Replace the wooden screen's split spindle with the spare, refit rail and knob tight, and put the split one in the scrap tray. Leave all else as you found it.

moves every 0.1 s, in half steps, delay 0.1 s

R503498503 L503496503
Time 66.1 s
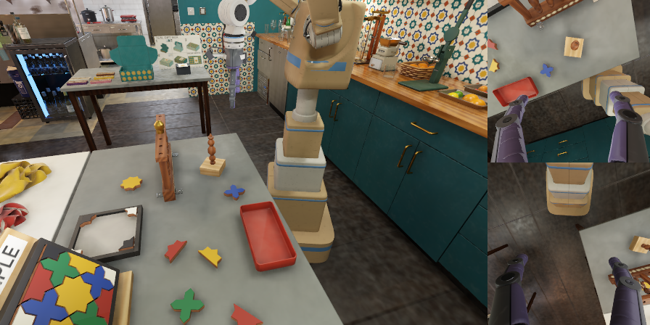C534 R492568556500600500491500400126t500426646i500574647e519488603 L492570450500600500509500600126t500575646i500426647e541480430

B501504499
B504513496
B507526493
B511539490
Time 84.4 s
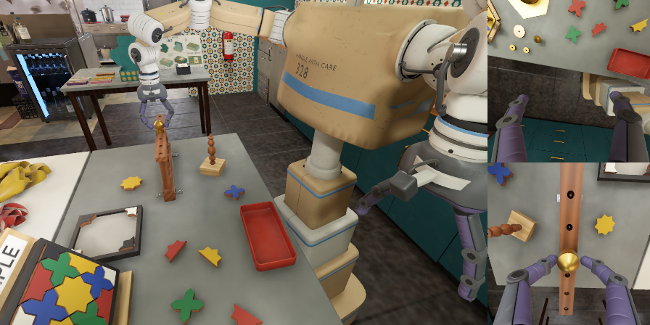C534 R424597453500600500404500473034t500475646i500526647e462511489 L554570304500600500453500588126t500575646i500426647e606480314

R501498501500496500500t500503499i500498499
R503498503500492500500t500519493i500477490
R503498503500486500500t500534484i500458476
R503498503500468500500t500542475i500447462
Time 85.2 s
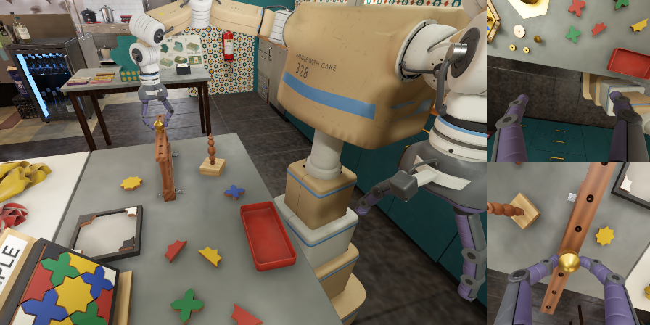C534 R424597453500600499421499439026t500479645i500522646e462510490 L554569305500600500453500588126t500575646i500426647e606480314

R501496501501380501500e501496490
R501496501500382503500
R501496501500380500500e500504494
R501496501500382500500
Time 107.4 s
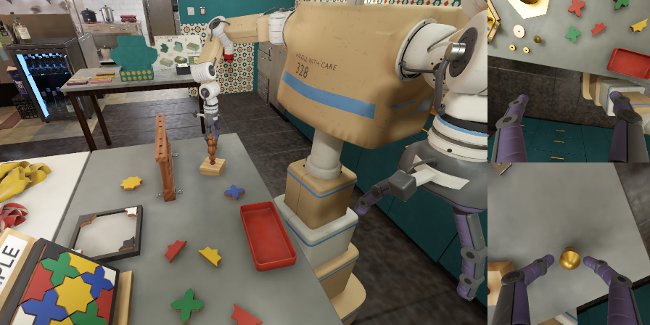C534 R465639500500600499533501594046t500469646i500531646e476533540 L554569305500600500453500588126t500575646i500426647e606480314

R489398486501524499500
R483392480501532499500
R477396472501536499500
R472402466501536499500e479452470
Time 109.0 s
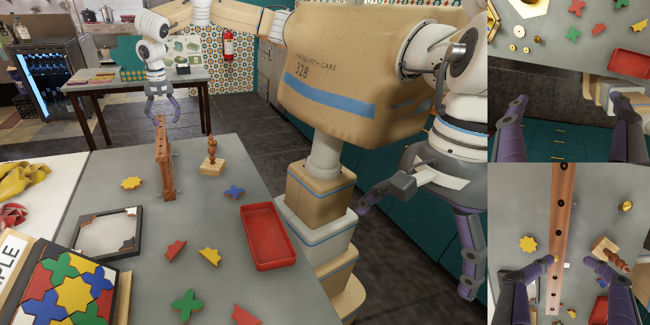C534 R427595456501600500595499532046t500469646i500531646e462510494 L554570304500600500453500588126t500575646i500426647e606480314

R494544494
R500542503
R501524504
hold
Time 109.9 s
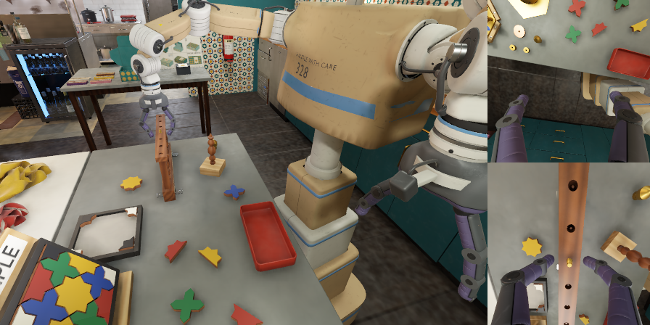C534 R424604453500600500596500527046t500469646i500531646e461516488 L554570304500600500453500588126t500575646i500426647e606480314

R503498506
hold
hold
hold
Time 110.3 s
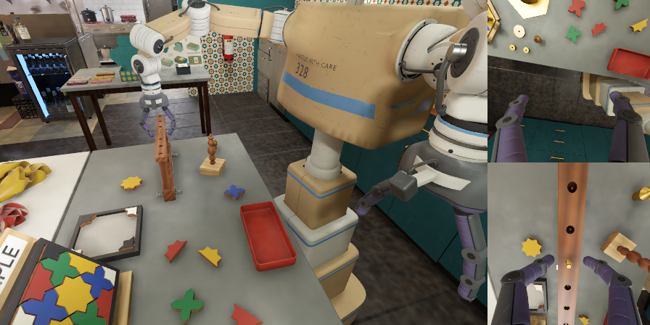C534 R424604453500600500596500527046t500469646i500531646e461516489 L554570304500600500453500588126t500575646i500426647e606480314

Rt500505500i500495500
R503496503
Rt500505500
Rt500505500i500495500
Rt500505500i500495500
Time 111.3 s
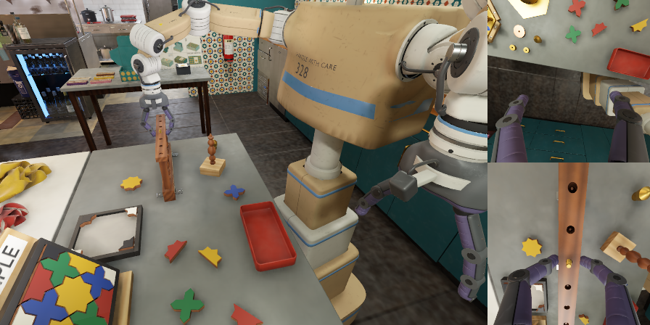C534 R424604453500600500596500527029t500477646i500523646e461516489 L554570304500600500453500588126t500575646i500426647e606480314

R504494501
R504482501t500526488i500462481
R503466503
R503452503
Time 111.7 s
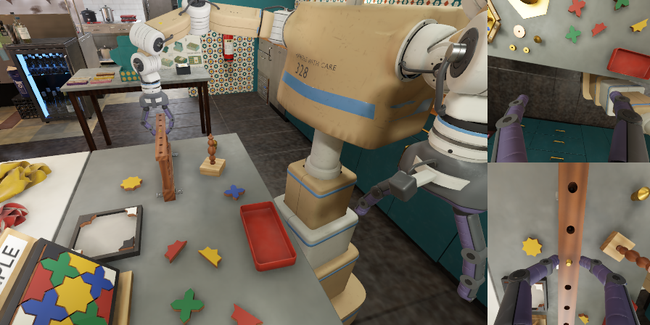C534 R424602453500600500596500527027t500478645i500522646e461515489 L554570304500600500453500588126t500575646i500426647e606480314

R506448506
R518452524e506464525
R534464548500502500500e507462558
R551490570499504499500e509476588
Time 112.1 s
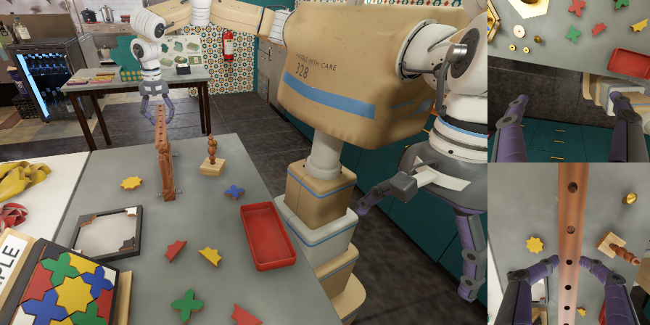C534 R426593456500600500596500527027t500479645i500522646e462509492 L554570304500600500453500588126t500575646i500426647e606480314

R561518583500506497500e509504599
R557548579500506497500e507528586
R548574568
R537594548501504499500
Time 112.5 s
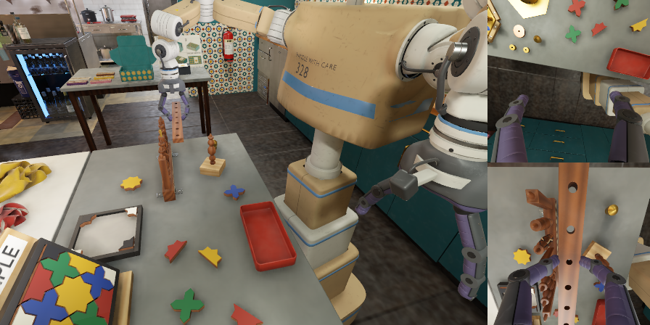C534 R437599471500600500597500523027t500479645i500522646e464508512 L554569305500600500453500588126t500575646i500426647e606480314

R526602531500506500500
R517606520500506500500
R511606514500504500500
R510606510499504501500
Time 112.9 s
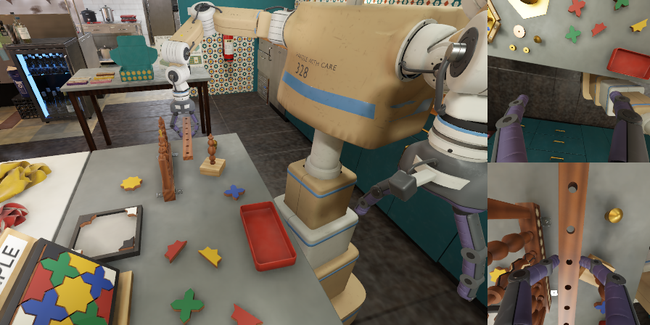C534 R442621477501600500598499520027t500479645i500522646e464520517 L554569305500600500453500588126t500575646i500426647e606480314

R507600510499504501500
R504578507499504501500
R504558504
R504538501
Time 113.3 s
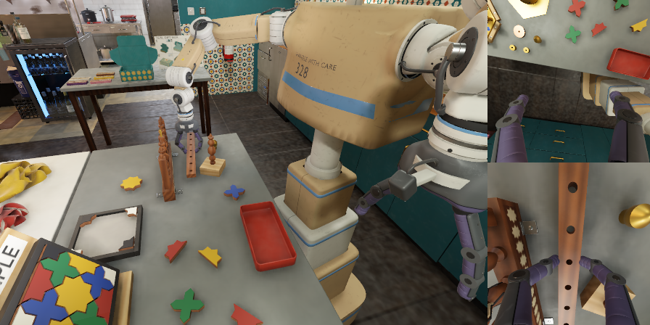C534 R443640479501600500599499517027t500479645i500522646e463532514 L554569305500600500453500588126t500575646i500426647e606480314

R503526500
R501512501
R501504501
hold
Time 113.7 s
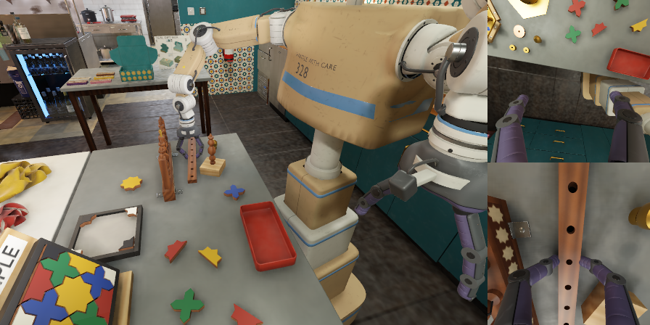C534 R443645479501600500599499517027t500479645i500522646e463536512 L554569305500600500453500588126t500575646i500426647e606480314

hold
Rt500520492i500470487
Rt500507498i500489497
Rt500499500i500501500
Rt500497500i500503500
Rt500495500i500504500
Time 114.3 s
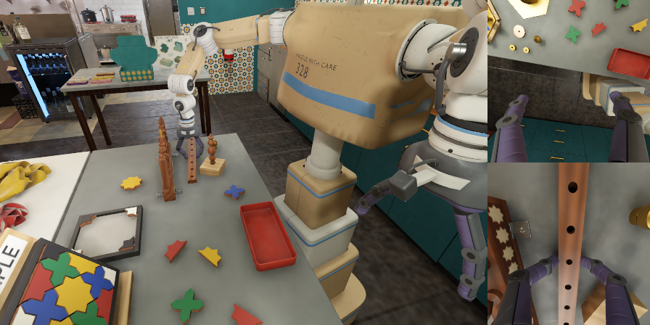C534 R443645479501600500599500517030t500477646i500524646e463536512 L554569305500600500453500588126t500575646i500426647e606480314

Rt500492500i500507500
hold
Ri500504500
hold
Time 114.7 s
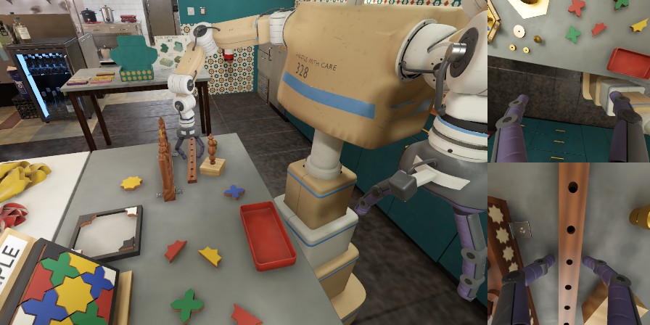C534 R443646479500600500599500517044t500469646i500530646e463536512 L554569305500600500453500588126t500575646i500426647e606480314

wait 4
R500498500
hold
hold
hold
R503478500
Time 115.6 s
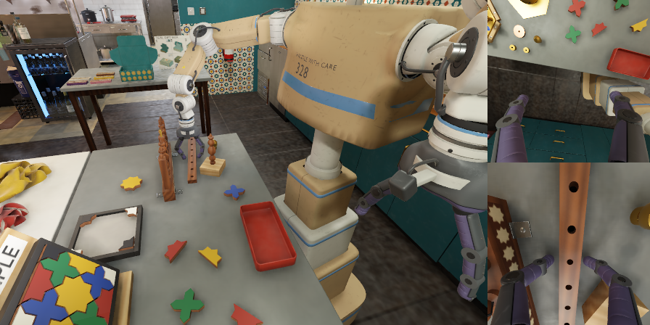C534 R443646479501600500599500517046t500468646i500531646e463536512 L554569305500600500453500588126t500575646i500426647e606480314

R501456501
R499428499
R496408496500498500500
R490394493500496500500
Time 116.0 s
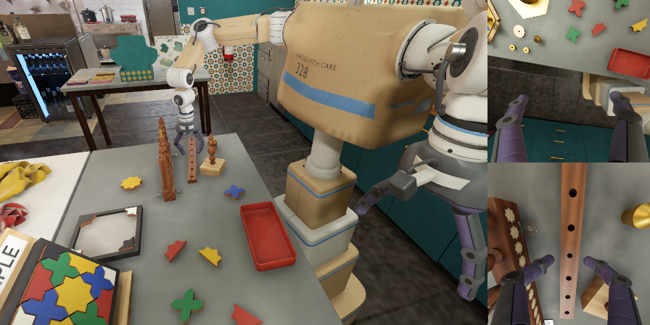C534 R443638479500600500599500517046t500468646i500531646e464532515 L554569305500600500453500588126t500575646i500426647e606480314

R486388492
R484386490501496499500
R484388490501496499500
R480386486501494499500
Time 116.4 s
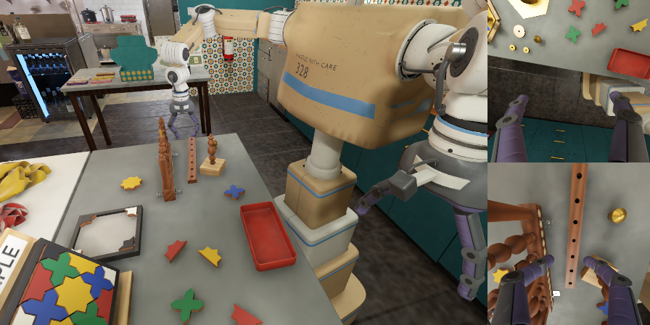C534 R440616477499600499598501519046t500468646i500531646e464520518 L554569305500600500453500588126t500575646i500426647e606480314

R473390482501494499500e501430465
R456412471501494499500e497436441
R438440461500494500500
R433496459
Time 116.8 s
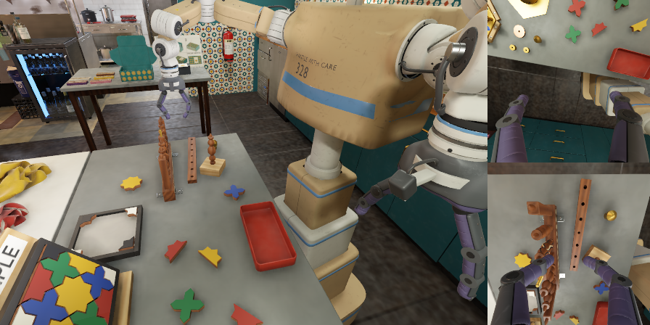C534 R434595473500600500597500523046t500468646i500531646e465507513 L554569305500600500453500588126t500575646i500426647e606480314

R440546464501496501500
R462576479501496501500
R483586492
R499586501
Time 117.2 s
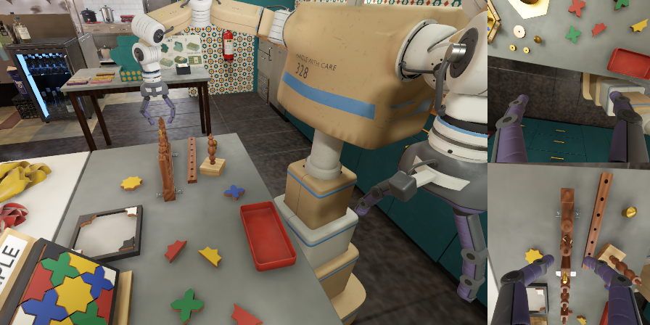C534 R422601465501600500596499526046t500468646i500531646e462512497 L554570304500600500453500588126t500575646i500426647e606480314

R503582503
R503570503
R501554501
R501530501
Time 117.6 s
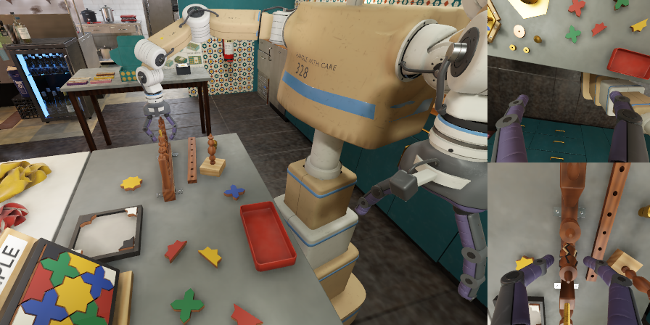C534 R421617465500600501596499527046t500468646i500531646e461522494 L554569305500600500453500588126t500575646i500426647e606480314

hold
hold
hold
Rt500504500i500495500
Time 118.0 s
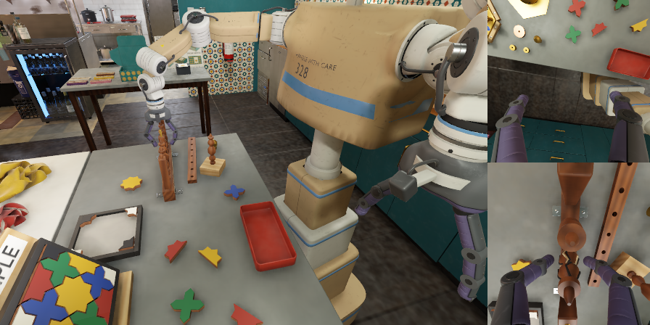C534 R421622465500600500596500527046t500468646i500531646e461525494 L554569304500600500453500588126t500575646i500426647e606480314

R503498503
Rt500504500
Rt500504500i500495500
Rt500504500i500495500
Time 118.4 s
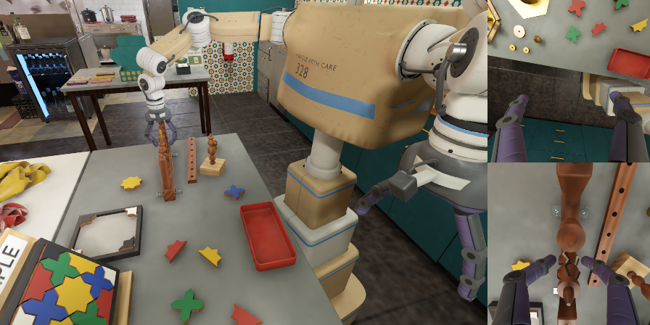C534 R421622465500600500596500527038t500472646i500527646e461525494 L554569304500600500453500588126t500575646i500426647e606480314

Rt500504500
Rt500504500i500495500
Rt500504500i500495500
Rt500499500i500499500
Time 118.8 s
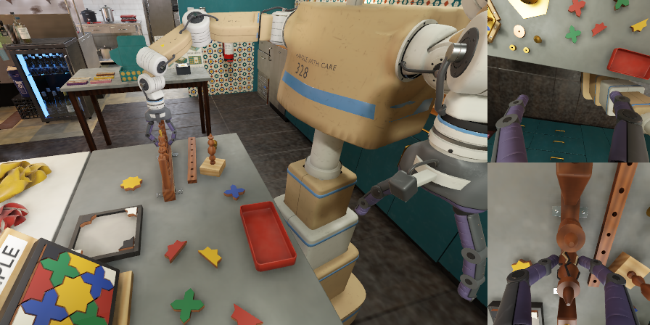C534 R421622465500600500596500527028t500477646i500522647e461525494 L554569304500600500453500588126t500575646i500426647e606480314

Rt500504499i500493498
R503494503t500509497i500485495
R503482503t500514496i500481493
R503464503
R504450501t500514495i500481493
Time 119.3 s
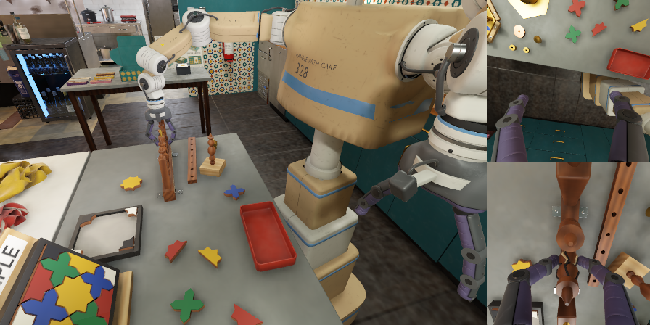C534 R421621465500600500596500527026t500478646i500520646e461524494 L554570304500600500453500588126t500575646i500426647e606480314

R508442503497500500500
R530446510494500497500
R555456515492500497500
R581476512486500494500
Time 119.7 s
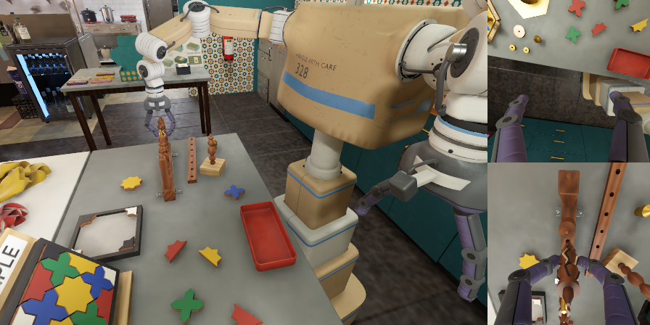C534 R423610466500600498596501527025t500478646i500520646e461518500 L554570304500600500453500588126t500575646i500426647e606480314

R595496498480500494500
R589512467479500493500
R573516435479500493500
R560520413480500492500
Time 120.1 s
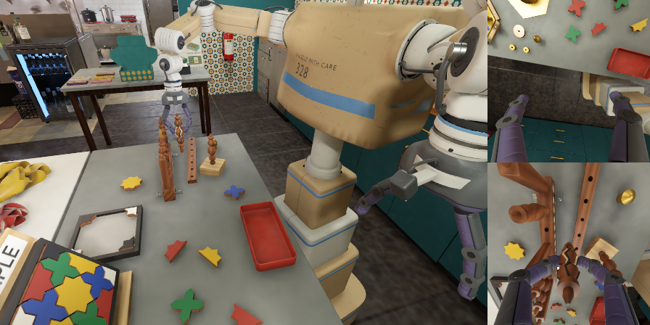C534 R440608464502599487596502527025t500478646i500520646e464517516 L554569305500600500453500588126t500575646i500426647e606480314

R552520408480500492500
R546520405479498493500
R545520406480498494500e488522455
R543520405480500494500e490528451
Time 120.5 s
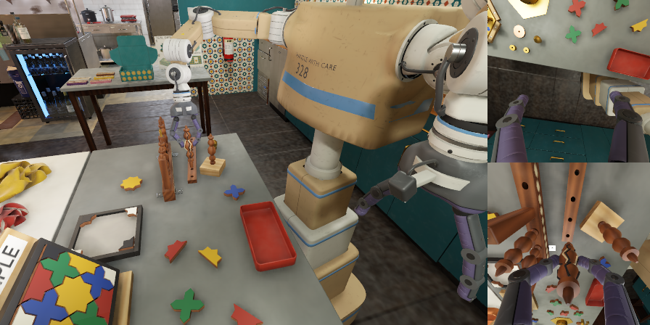C534 R451613445507596473596500527025t500478646i500520646e462523511 L554570304500600500453500588126t500575646i500426647e606480314

R541520405480500494500e494532452
R541520405480500494500
R541520405482500496500
R542520406482502496500
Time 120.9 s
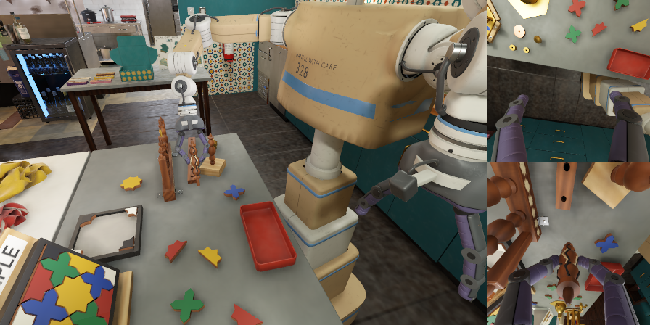C534 R459617425511592462596500527025t500478646i500520646e461529501 L554569304500600500453500588126t500575646i500426647e606480314

R539518409482502496500
R532516428484500496500
R525512446487500499500
R514504472
